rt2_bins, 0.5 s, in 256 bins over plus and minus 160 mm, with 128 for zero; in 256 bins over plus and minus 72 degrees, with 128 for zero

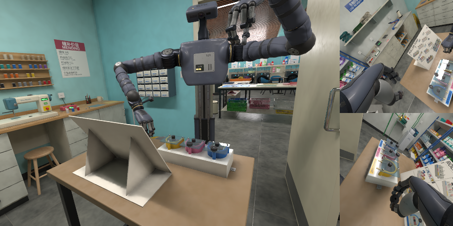R 396 -300 110, 0 1 -100, 67 74 1, 19, tips 14 29 124, 24 63 126, 6 64 125, -10 43 56, -22 42 51. L 571 101 501, 0 0 -100, -65 76 0, 25, tips 15 -27 124, 24 -67 125, 6 -66 125, -10 -40 66, -21 -39 59. Base. Camera 1137 -21 415, -95 -20 -25, -19 98 -7

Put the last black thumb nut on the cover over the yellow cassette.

0 165 192 150 128 128 165 243 128 128 128 128 128 128 128 128 128 128 128 128 128 128 128 128 128 128 128 128 128 189 128 128 128 128 128 128 128 128 128 128 128 128 128 128 128 128 128 128
